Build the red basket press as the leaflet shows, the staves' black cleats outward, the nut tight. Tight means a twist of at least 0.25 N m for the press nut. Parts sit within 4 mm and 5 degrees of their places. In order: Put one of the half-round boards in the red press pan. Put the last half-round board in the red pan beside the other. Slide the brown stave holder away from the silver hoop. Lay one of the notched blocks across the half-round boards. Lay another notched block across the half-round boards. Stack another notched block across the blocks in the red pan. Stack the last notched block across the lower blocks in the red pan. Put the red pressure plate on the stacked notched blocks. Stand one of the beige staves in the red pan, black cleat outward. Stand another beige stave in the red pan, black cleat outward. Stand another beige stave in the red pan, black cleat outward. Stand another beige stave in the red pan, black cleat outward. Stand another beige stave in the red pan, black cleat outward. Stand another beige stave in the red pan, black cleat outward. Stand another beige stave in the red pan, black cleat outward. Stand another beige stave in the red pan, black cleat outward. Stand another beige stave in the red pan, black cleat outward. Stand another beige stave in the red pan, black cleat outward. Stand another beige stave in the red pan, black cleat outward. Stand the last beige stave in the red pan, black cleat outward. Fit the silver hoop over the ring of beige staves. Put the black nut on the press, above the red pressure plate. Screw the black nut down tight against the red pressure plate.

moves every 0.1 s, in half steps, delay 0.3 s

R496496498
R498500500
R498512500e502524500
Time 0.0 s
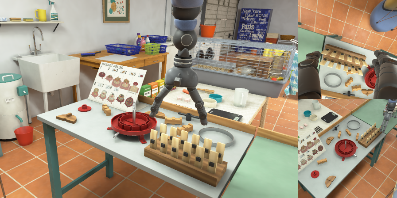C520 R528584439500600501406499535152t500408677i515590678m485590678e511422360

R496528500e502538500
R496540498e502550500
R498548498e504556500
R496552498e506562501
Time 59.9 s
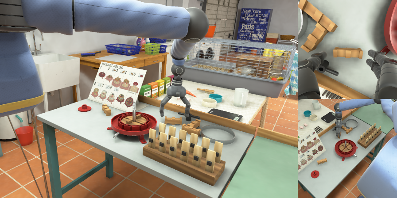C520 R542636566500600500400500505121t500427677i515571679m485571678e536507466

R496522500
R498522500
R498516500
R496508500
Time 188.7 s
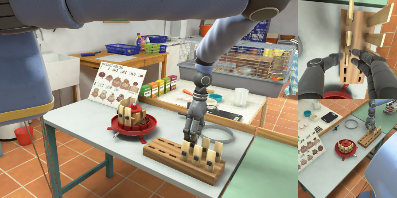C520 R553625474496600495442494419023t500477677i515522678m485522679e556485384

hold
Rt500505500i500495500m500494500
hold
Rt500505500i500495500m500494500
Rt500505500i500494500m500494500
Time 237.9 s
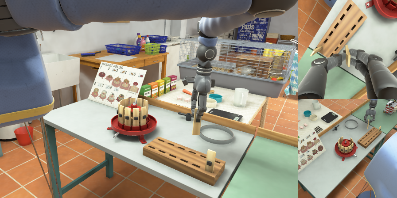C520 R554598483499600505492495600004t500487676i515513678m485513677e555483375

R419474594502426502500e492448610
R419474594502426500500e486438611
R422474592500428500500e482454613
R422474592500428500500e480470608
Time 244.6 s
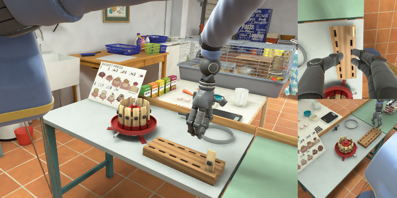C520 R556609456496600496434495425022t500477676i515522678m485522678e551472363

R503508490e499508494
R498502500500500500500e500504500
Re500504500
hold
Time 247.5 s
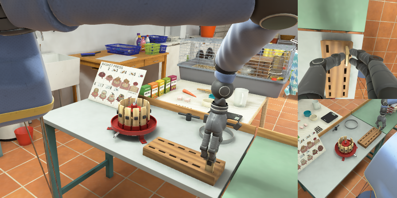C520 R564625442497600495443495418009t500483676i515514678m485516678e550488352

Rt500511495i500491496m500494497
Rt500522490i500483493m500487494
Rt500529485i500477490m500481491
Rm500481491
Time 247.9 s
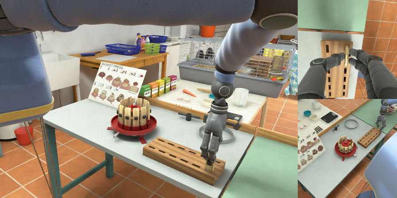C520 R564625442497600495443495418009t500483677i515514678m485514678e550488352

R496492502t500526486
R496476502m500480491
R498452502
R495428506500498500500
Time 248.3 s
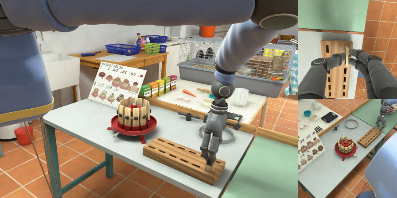C520 R564625442497600495443495418004t500486676i515512678m485513677e550488352

R489410513500494500500e493462491
R476408532500482500500
R462422556498468502500
R445442581498456502500
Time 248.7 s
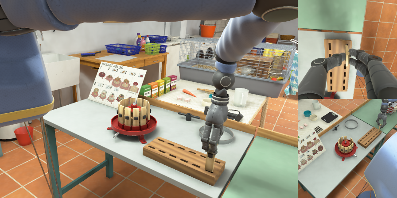C520 R564614443498600496443495418004t500486676i515512678m485513677e549485350

R435458596498448500500e522466593
R431466601498442500500e521466603
R428468605498440502500e518468609
R427470603500440502500e512474608
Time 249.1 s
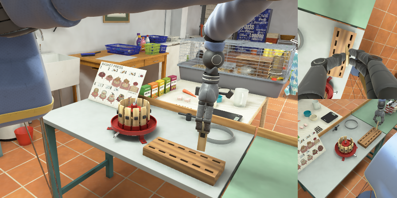C520 R555600455499600495466495406004t500486676i515512678m485513677e550476357

R427468603500440502500e508474608
R427468603500440500500e502472611
R428468605500440500500e495470616
R428468605500440500500e492472612
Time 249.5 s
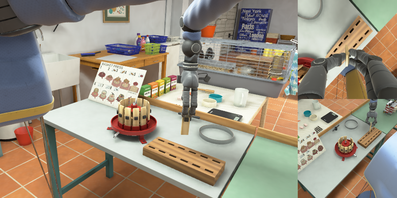C520 R540594477501600493509493401004t500486676i515512678m485513677e554469381

R428466605500440500500e486472611
R428468603500442500500e480472610
R429470601500442500500
R427470601500442500500e464456607
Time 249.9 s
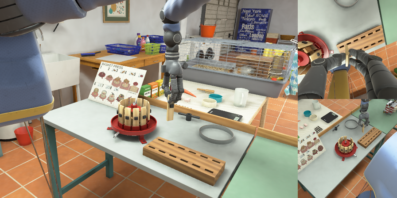C520 R525588499505600494551492414004t500486676i515512678m485513677e553461406

R429474597500442500500e452440605
R441480584500450500500e458456588
R453492565502462500500e473486563
R472504539502476500500
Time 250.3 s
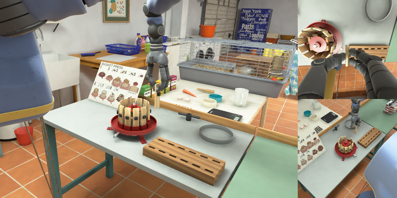C520 R511582520507600496582491443004t500486676i515512678m485513677e546453431

R486508519
hold
R496498500502500500500
R496498500
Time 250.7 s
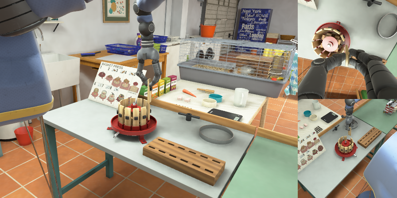C520 R502581532508600497594491466004t500486676i515512678m485513677e539447447

R496498502
Ri500477489
hold
hold
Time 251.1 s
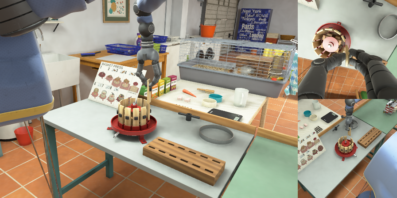C520 R502582532508600498594492466004t500486676i515512678m485513677e539448447

hold
R496500502
R496504504500502500500
R496508504
R496508502
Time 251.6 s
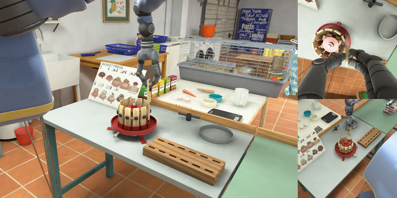C520 R502582533508600498594492466004t500486676i515512678m485513677e539448447

R496506502
R496510500
R498530500
R498554500
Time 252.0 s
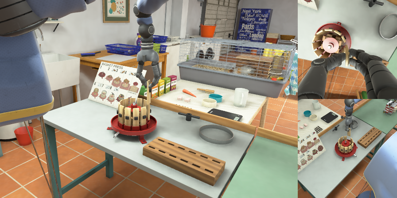C520 R502584533508600498593492465004t500486676i515512678m485513677e539449448

R498572502
R496576502
R496564502e506546517
R496548500e505534511
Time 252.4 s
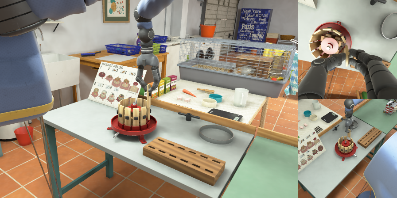C520 R502591533508600498593492465004t500486676i515512678m485513677e540454450

R496522500e504516502
Re502510500
hold
hold
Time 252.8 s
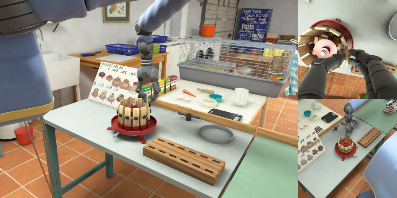C520 R502605533508600498593492465004t500486676i515512678m485513677e541463454

hold
hold
hold
R496500500
R496504502
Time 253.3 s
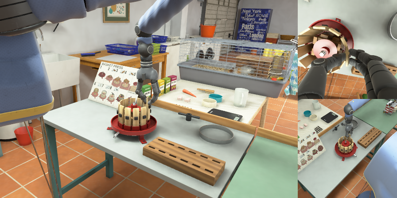C520 R502606533508600498593492465004t500486676i515512678m485513677e541464454

R498510502
R498516500
R498522500
R496524500
R496514500
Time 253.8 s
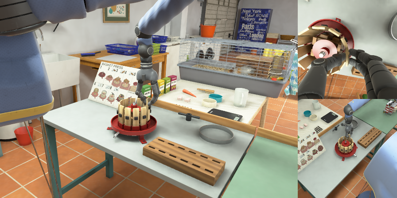C520 R502608533508600498593492465004t500486676i515512678m485513677e541465454

Ri500478490
hold
R498512500
R498510500
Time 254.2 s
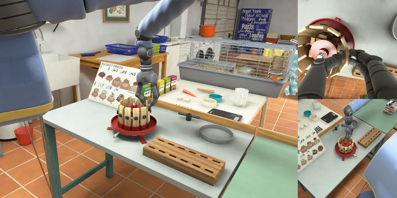C520 R502610533508600499593492465003t500487675i515512677m485513677e542467455

R498492500
R498472500
R496446500
R496430500
R496424500e494452481
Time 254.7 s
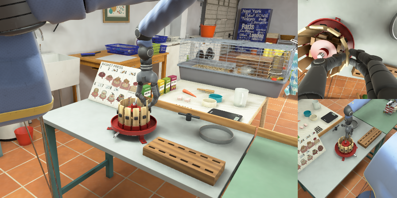C520 R502609533508600498593492465004t500487675i515512678m485513677e542467455

R494428499e494454483
R496428502e494456483
R498432502e494460483
R498448502500502502500e496472483
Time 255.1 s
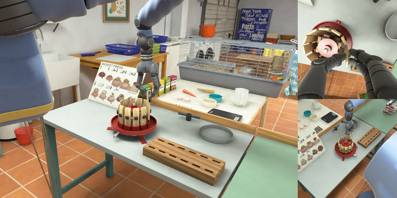C520 R502595533508600499593492465004t500487675i515512678m485513677e541459451

R498464502
hold
hold
R496498500
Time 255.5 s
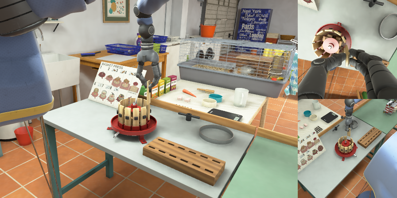C520 R502583533507600499593493464004t500487675i515512678m485513677e539449448

hold
hold
hold
hold
hold
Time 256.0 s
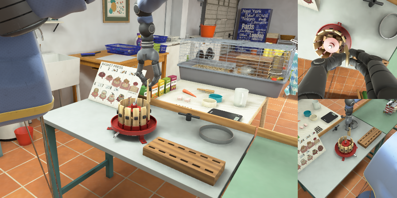C520 R502582533507600499593493464004t500487675i515512678m485513677e539448447

hold
R498502502
R498506504
R498508502500502500500
R498512502
R498532500
R496554500
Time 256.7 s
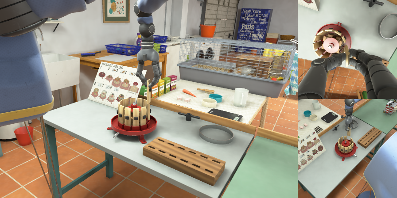C520 R502583533507600499593493464004t500487675i515512678m485513677e539449448

R496572500
R496576502
R496564500
R496546500e502532514
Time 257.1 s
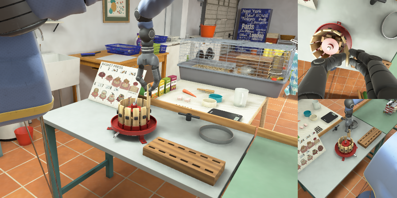C520 R502590533507600498593493463004t500487675i515512678m485513677e540454449

R496522500
R496506500
R498498500
hold
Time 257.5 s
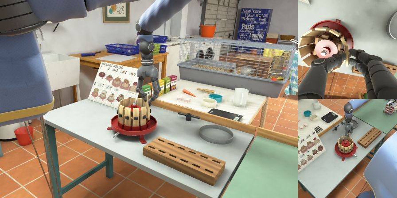C520 R502604533507600498593493463004t500487675i515512678m485513677e542463453

hold
hold
hold
R498500500
R498504500
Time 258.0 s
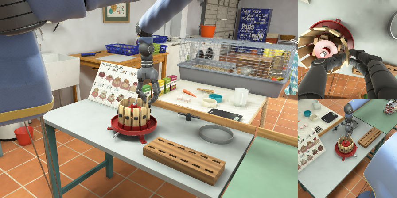C520 R502605534507600499593493463004t500487675i515512678m485513677e542464453

R498510500
R498516500
R496522500
R496524500
R496516500
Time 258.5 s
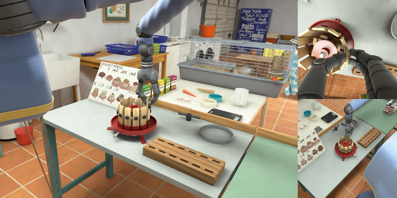C520 R502607533507600499593493463004t500487675i515512678m485513677e542465454

hold
hold
hold
R498504502
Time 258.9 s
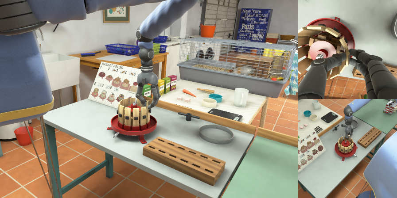C520 R502612533507600498593493463004t500487675i515512678m485513677e542469455

R498510502
hold
hold
hold
R496504500
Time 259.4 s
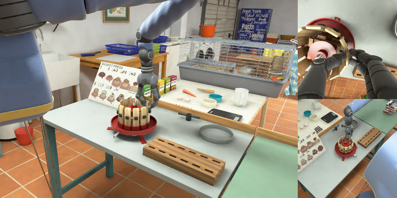C520 R502613533507600498593493463004t500487675i515512678m485513677e542470455

R496510502
R498508502
hold
hold
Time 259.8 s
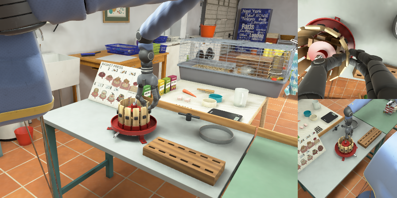C520 R502613533507600499593493463004t500487675i515512678m485513677e542470455

R496498500
hold
R498504500
R498508500
hold
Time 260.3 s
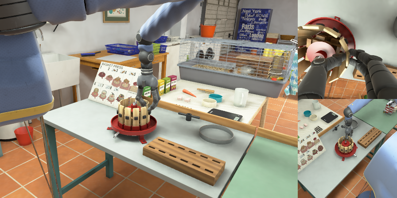C520 R502615533507600498593493463004t500487675i515512678m485513677e542471456

R496500502
hold
hold
R500496500t500519491i500483493m500485494
